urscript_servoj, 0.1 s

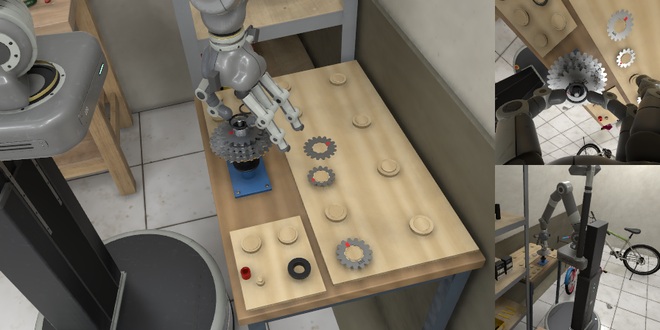R joints -22 18 -21 135 4 34 11, 429 18 963, 0 0 -100, 88 -48 0, 33, tips 0 -30 158, 30 108 169, 0 26 160, -30 108 169. Torso joints 822. Base. Camera 507 -669 1567, -8 68 -73, 99 0 -11
servoj([-0.3899, 0.3055, -0.3659, 2.3578, 0.0697, 0.5916, 0.1965])
rq_move(200)
set_thumb([0.000, -0.030, 0.158])
set_index([0.030, 0.108, 0.169])
set_middle([0.000, 0.026, 0.160])
set_ring([-0.030, 0.108, 0.169])
set_torso([0.822])
set_base([0.000, 0.000, 0.0000])

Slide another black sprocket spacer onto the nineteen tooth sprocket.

servoj([-0.3848, 0.3220, -0.3598, 2.3603, 0.0834, 0.5697, 0.1956])
rq_move(225)
set_thumb([0.000, -0.028, 0.157])
set_middle([0.000, 0.021, 0.158])
set_base([0.000, 0.000, -0.0001])
